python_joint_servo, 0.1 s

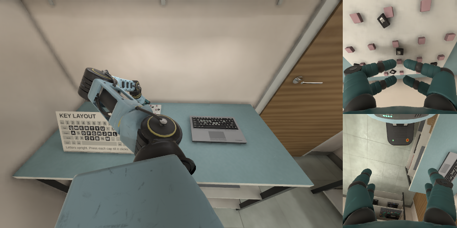R joints 144 19 -90 95 143 -101 -8, 285 -6 1236, 0 0 -100, 0 100 0, 112, tips 19 -66 131, 19 66 131, -19 66 131, -19 -66 131. L joints 73 131 -116 71 -63 43 86, 3 777 833, 11 26 -96, -92 39 0, 11, tips 19 14 109, 19 -14 109, -19 -14 109, -19 14 109. Torso joints 668. Base. Head 77 42. Camera 69 84 1375, 16 72 -68, 98 -22 0
right.servo_j([2.514, 0.327, -1.563, 1.656, 2.504, -1.770, -0.138])
right.gripper.move(0.112)
right.move_thumb(0.019, -0.066, 0.131)
right.move_index(0.019, 0.066, 0.131)
right.move_middle(-0.019, 0.066, 0.131)
right.move_ring(-0.019, -0.066, 0.131)
left.servo_j([1.280, 2.294, -2.016, 1.242, -1.094, 0.746, 1.506])
left.gripper.move(0.011)
left.move_thumb(0.019, 0.014, 0.109)
left.move_index(0.019, -0.014, 0.109)
left.move_middle(-0.019, -0.014, 0.109)
left.move_ring(-0.019, 0.014, 0.109)
torso.move(0.668)
base.move(0.000, 0.000, 0.000)
head.move(1.350, 0.740)

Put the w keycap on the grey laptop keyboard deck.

left.servo_j([1.285, 2.289, -2.022, 1.237, -1.091, 0.748, 1.504])
left.move_index(0.019, -0.013, 0.109)
left.move_middle(-0.019, -0.013, 0.109)
head.move(1.348, 0.740)
